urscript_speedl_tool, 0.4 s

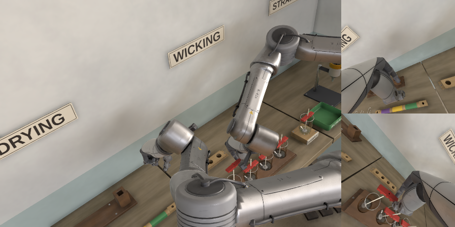R 128 864 738, 15 98 15, -60 -3 80, 4, tips 16 36 134, 17 63 135, 7 48 68, -11 47 60. L -145 788 680, 0 100 0, 80 0 -60, 14, tips 15 -29 134, 16 -71 136, 7 -47 80, -11 -44 71. Base. Camera 1040, -9 64 76, 99 14 0

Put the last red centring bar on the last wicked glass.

speedl(in_tool([0.014, -0.002, 0.059, -0.01, -0.11, 0.06]), a=5) # right
rq_move(255) # right
set_thumb([0.000, 0.000, 0.000]) # right
set_index([0.000, 0.000, 0.000]) # right
set_middle([0.000, 0.000, 0.000]) # right
set_ring([0.000, 0.000, 0.000]) # right
speedl(in_tool([0.000, 0.000, 0.000, 0.00, 0.00, 0.00]), a=5) # left
rq_move(221) # left
set_thumb([0.000, 0.000, 0.000]) # left
set_index([0.000, 0.000, 0.000]) # left
set_middle([0.000, 0.000, 0.000]) # left
set_ring([0.000, 0.000, 0.000]) # left
set_base([0.000, 0.000, 0.000])
